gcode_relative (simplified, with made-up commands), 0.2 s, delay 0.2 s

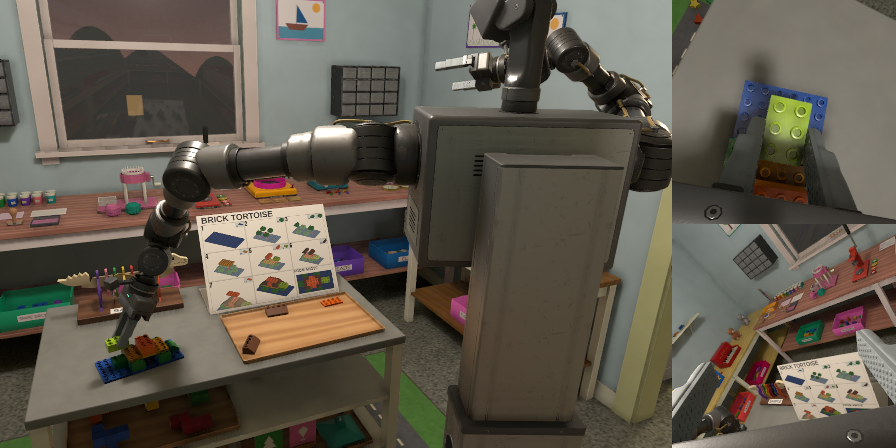R 487 33 696, 55 82 -16, 71 -56 -43, 110. L 199 838 82, -28 39 -88, 81 59 0, 30. Base. Camera -878 341 738, 95 -2 -31, -1 -100 2

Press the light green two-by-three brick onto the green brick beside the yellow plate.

T2 G91 G1 X0.0 Y0.6 Z-4.4 A0.0 B0.0 C0.0 S0.0
